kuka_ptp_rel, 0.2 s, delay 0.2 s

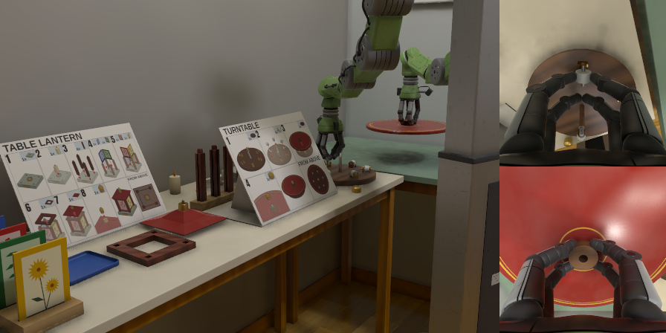R joints 25 11 44 48 133 129 -2, 535 -409 167, 0 0 -100, -36 93 0, 17, tips 19 -15 145, 18 18 145, -18 20 145, -18 -18 145. L joints -24 23 32 29 149 100 -108, 560 -16 70, 0 0 -100, -19 -98 0, 18, tips 18 17 147, 18 -17 147, -18 -8 144, -18 7 144. Torso joints 832. Base. Camera -1043 1349 514, 83 -52 -22, -53 -85 -2

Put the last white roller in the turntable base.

R: GRIP(1.7)
L: PTP_REL {A1 0.12, A2 1.14, A3 -1.86, A4 -0.58, A5 0.77, A6 -1.73, A7 0.64}
L: GRIP(3.1)
